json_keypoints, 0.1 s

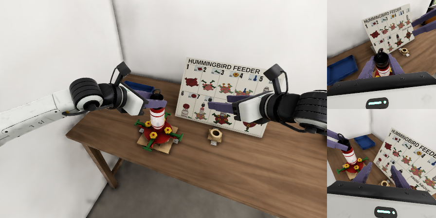R 525 -233 998, 77 28 -57, 34 -94 0, 72. L 571 -13 982, 53 -64 -55, -77 -64 0, 49. Base. Head -4 44. Camera 150 -5 1340, 72 -5 -69, -7 -100 0
{"right": {"points": [432.4, -266.3, 1067.1, 509.1, -189.8, 998.1, 540.5, -275.9, 998.4]}, "left": {"points": [507.4, 63.9, 1048.1, 544.9, -35.0, 981.9, 597.9, 9.0, 981.9]}, "base": [0.0, 0.0, 0.000], "head": [-0.070, 0.768]}

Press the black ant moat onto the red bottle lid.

{"right": {"points": [433.9, -266.5, 1066.7, 510.5, -190.0, 997.6, 541.9, -276.1, 997.8]}, "left": {"points": [508.3, 63.2, 1048.8, 549.8, -32.2, 982.1, 594.9, 5.9, 981.8]}, "base": [0.0, -0.1, 0.000], "head": [-0.068, 0.768]}
